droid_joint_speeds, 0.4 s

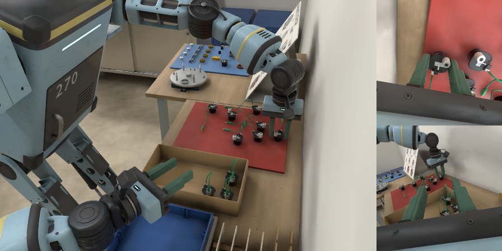R joints 25 57 -21 118 140 -25 94, 460 -191 181, 50 86 0, 86 -50 0, 43. L joints 109 12 -117 43 108 -68 -62, 654 188 34, 1 1 -100, -100 0 -1, 32. Torso joints 442. Base. Camera 644 -654 667, -26 76 -60, 95 30 -4

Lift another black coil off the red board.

[-0.01, 0.00, 0.01, 0.00, 0.00, 0.00, -0.01, 0.61, 0.21, 0.08, -0.06, 0.23, 0.08, -0.07, 0.09, 0.99, 0.002, 0.000, 0.000, 0.000]
